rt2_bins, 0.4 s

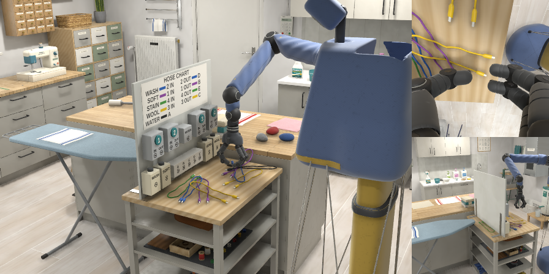R 609 -138 171, 0 8 -100, -100 1 0, 26, tips 0 -25 159, 15 24 160, -15 24 160. Base. Camera -515 1993 1134, 49 -81 -32, -86 -51 -2

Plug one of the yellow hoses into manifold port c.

0 125 132 111 131 130 233 211 128 128 128 128 128 128 128 128 128 128 128 128
